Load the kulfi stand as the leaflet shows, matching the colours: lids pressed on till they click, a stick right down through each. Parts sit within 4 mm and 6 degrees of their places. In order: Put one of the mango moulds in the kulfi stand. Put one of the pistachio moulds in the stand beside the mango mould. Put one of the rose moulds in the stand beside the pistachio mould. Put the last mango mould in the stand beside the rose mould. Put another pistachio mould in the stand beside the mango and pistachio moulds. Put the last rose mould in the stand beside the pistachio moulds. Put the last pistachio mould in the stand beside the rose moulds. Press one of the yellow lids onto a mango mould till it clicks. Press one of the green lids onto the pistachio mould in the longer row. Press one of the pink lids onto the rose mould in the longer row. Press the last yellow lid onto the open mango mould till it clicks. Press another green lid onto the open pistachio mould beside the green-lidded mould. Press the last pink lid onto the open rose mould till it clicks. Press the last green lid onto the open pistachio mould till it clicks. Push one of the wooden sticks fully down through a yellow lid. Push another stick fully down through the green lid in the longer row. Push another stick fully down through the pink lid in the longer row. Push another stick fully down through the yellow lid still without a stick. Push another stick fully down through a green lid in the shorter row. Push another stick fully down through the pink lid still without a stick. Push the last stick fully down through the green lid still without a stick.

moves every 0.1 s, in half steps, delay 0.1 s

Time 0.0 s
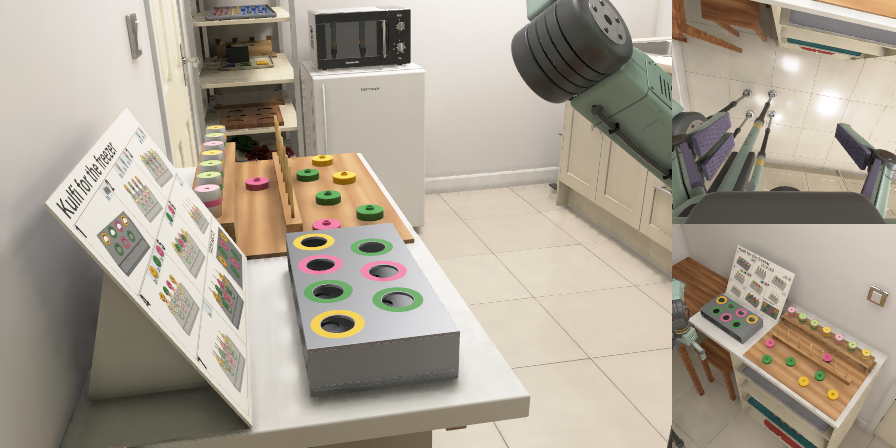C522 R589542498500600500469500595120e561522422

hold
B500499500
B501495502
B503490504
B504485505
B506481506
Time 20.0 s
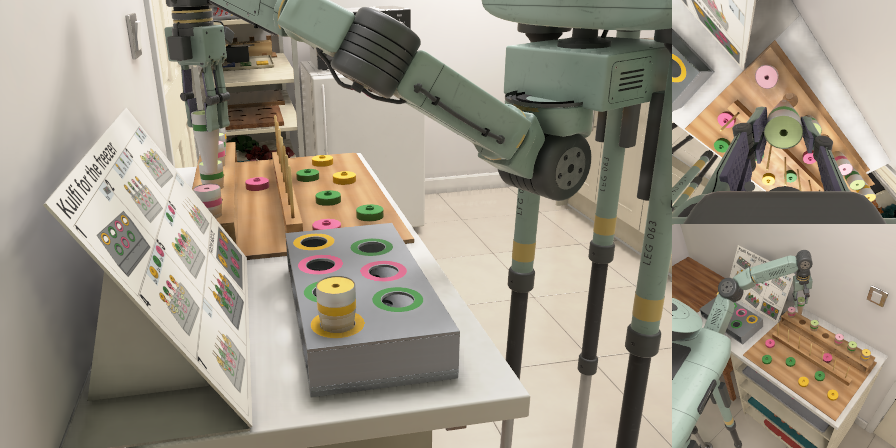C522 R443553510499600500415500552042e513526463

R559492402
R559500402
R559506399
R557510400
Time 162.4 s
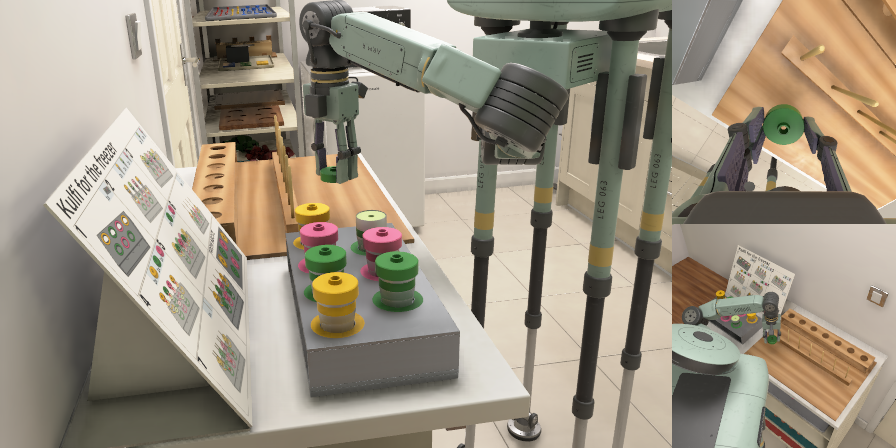C522 R496580514500600501426499567049e559545457

R524474393499492499500e585484495
R525472395500492500500e581482501
R524474393500492500500e573482505
R524476393497492500500e559490505
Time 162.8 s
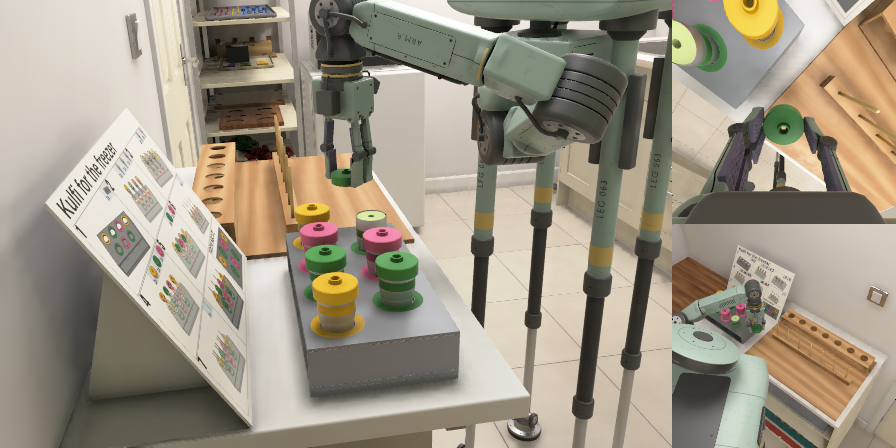C522 R501574491500600501422499562049e578543456

R524476396497492500500e545502502
R522478400499492499500e542492507
R520482410499492499500e538476514
R517486424497492500500e528480512
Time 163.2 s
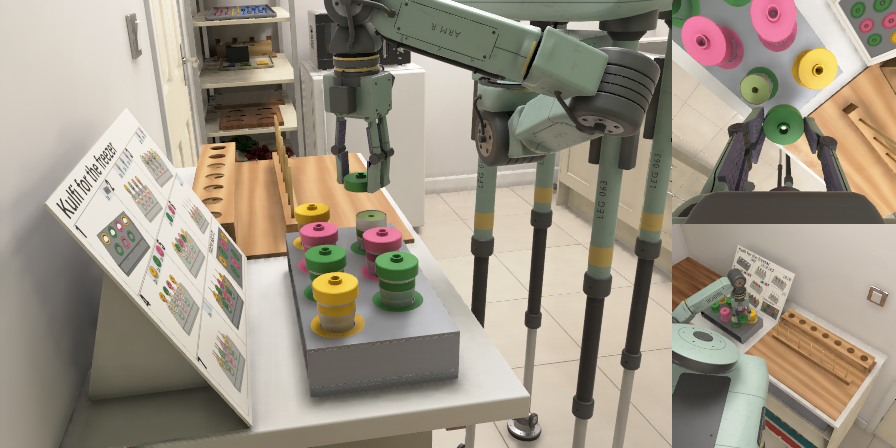C522 R506570469500600501418500558049e589541457

R512492442499492501500
R507500461499492501500
R502512482
R500522494499498499500
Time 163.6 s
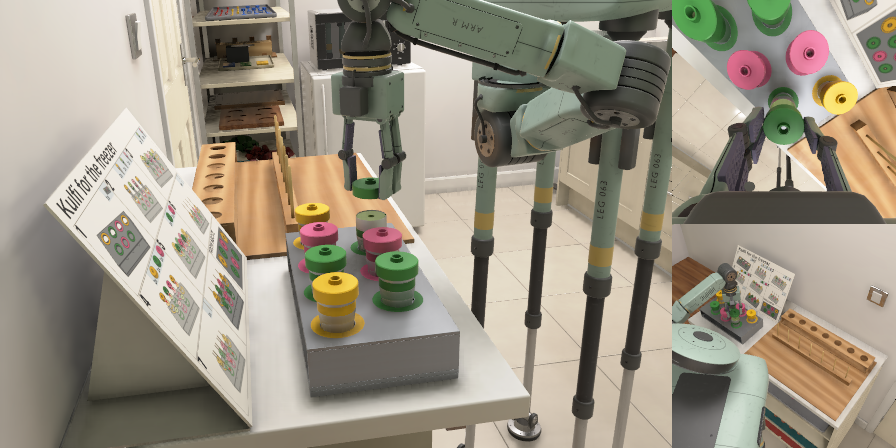C522 R509568458500600500415499553049e593540458

R500522500
R500516500500498500500
hold
hold
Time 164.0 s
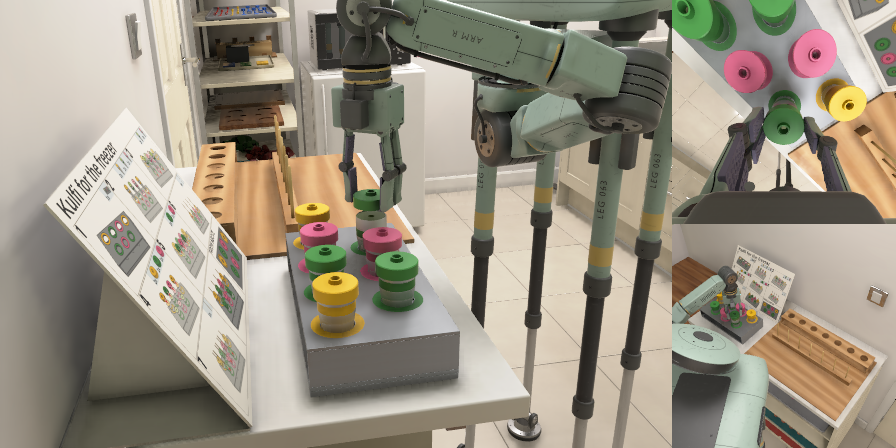C522 R509572458500600500415500552049e594541457

hold
hold
R499512501
R497522503
R497528503
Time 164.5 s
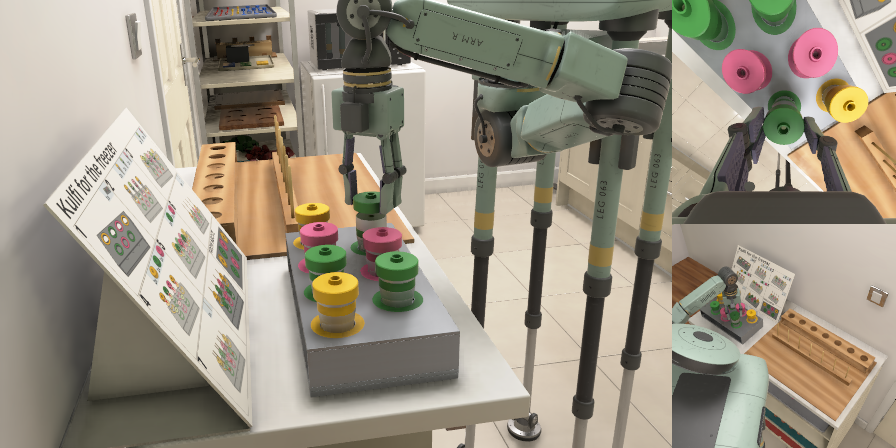C522 R508574458500600500415500552049e594542457

R500526500
R501526499
R500528500
R500522500
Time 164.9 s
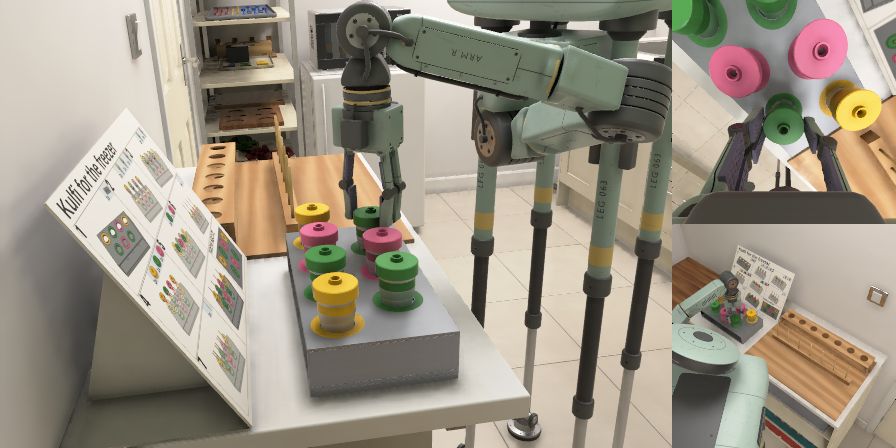C522 R508579458500600500415500552049e595545456

R497526500
hold
R499520499
R500506500
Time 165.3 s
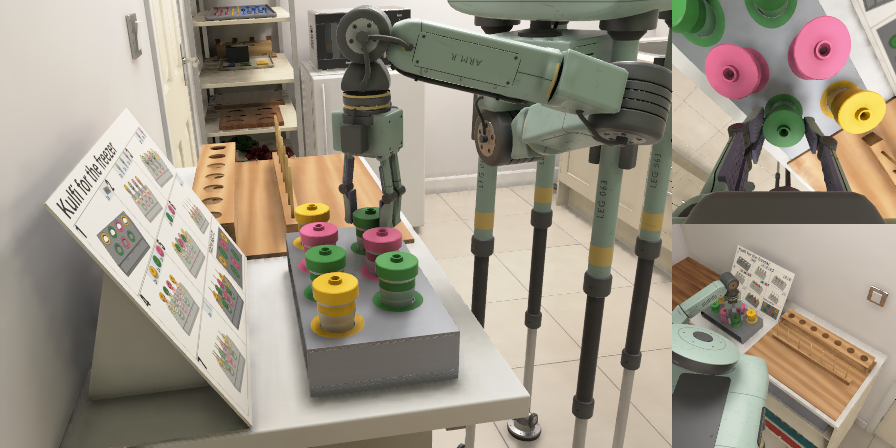C522 R508581458500600499415500552049e595545456

R500494500
R500486500
R500482500
R500488500
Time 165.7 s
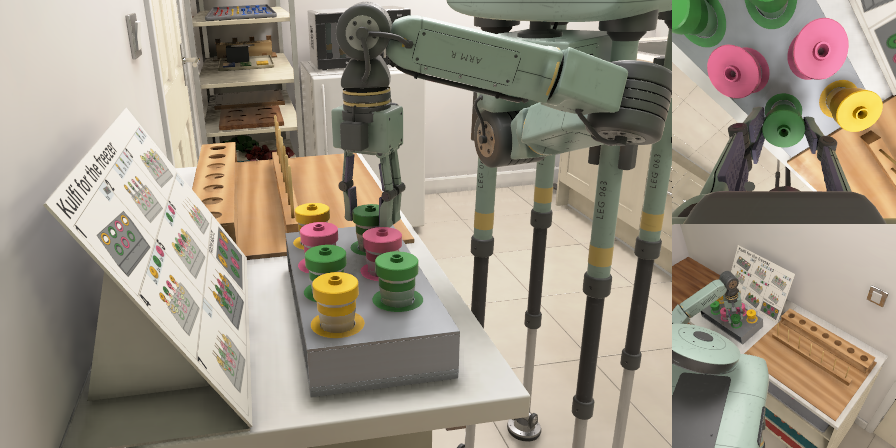C522 R508579458500600500415500552049e595545456

R500494500
hold
R500498500
hold
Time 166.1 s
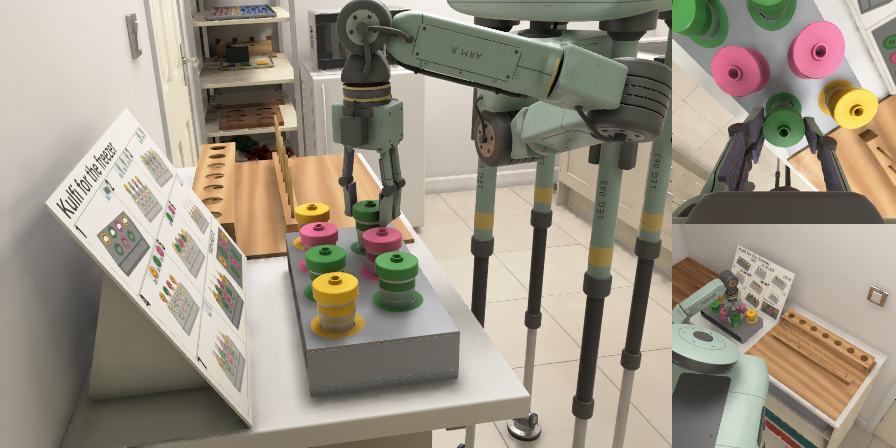C522 R508578458500600500415500552049e594544456

hold
R500510500
R500518500
R500516500
R500506500500500500514
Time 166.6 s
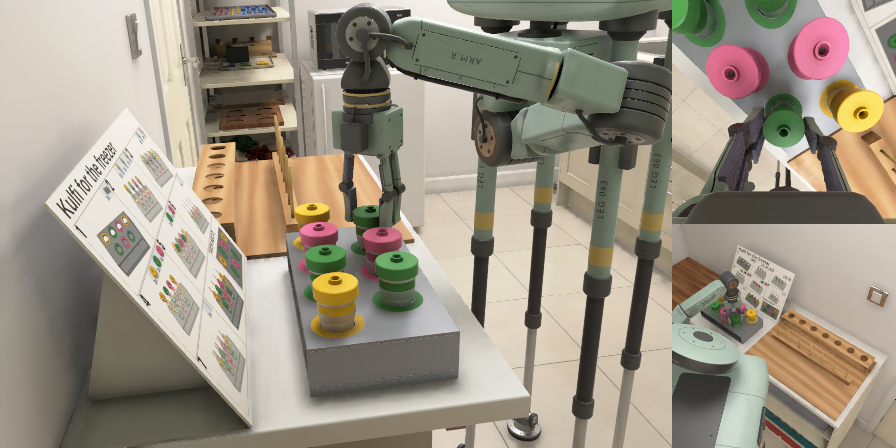C522 R508580458500600500415500552049e595545456

hold
hold
hold
hold
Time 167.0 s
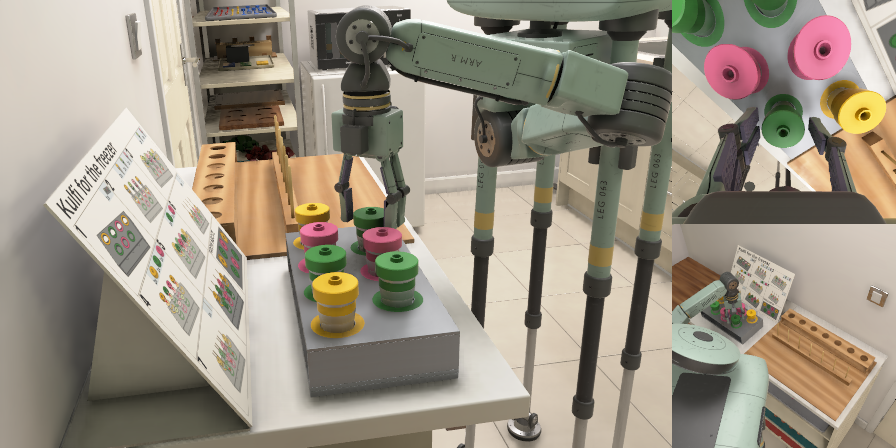C522 R508581458500600500415500552063e595546456

hold
R500482500499502501460
R500464500497504503460
R497454503494506505460
R491454511490508510500
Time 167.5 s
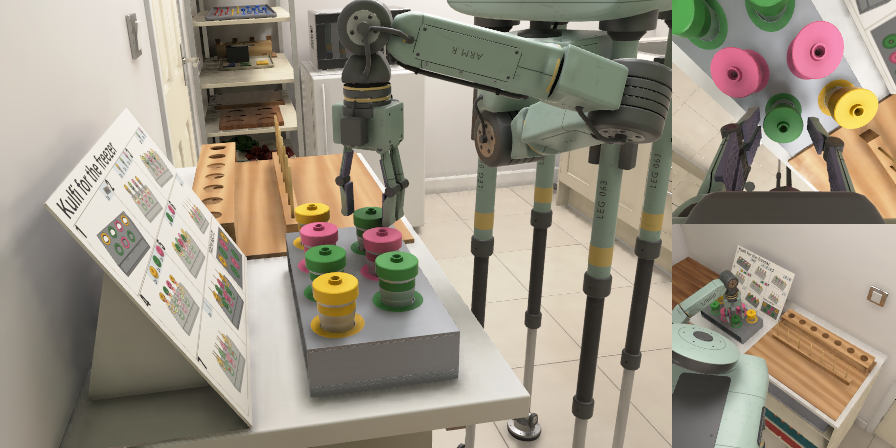C522 R508577458499600499415500553057e595544456

R478458532485512514500
R463464557482516516500e491472511
R449472577481518518500
R443478589481516515500
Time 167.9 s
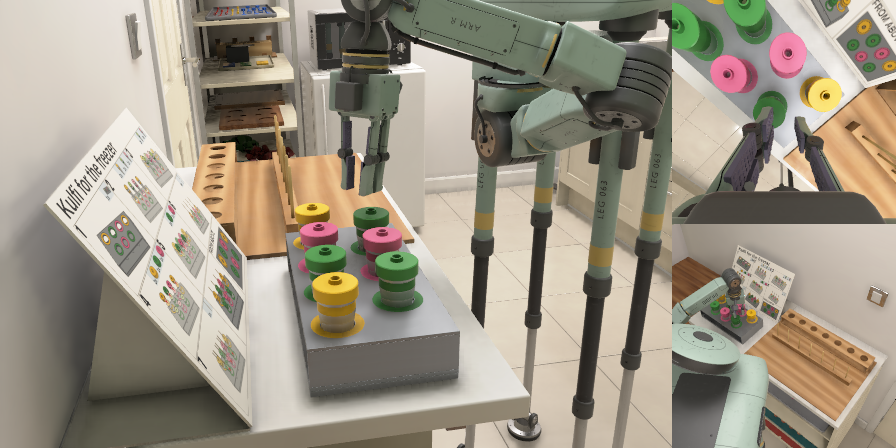C522 R504568465489599490420498561023e594539458

R443484591485512514500
R442486593487512512500e436480505
R440488594487512512500e419490501
R440490591490512512500e418490508
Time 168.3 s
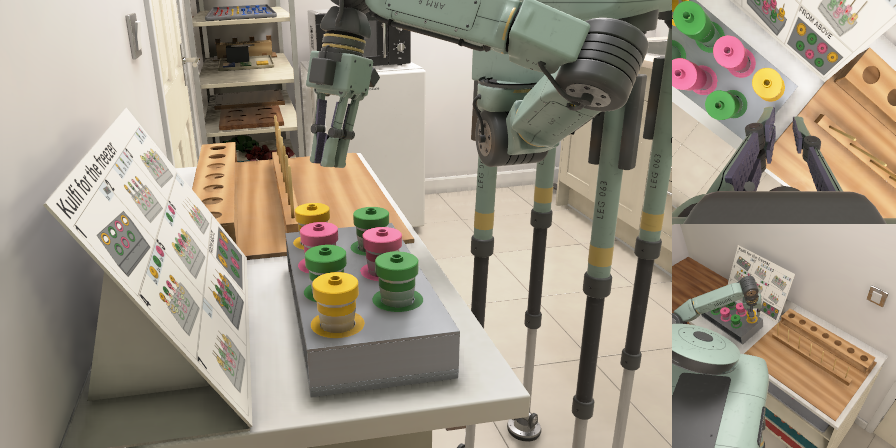C522 R491564484478595479427498569022e583533460

R445492584488512514500e418498508
R452494575485512514500e425498510
R466498554488512511500
R478504535491510511500
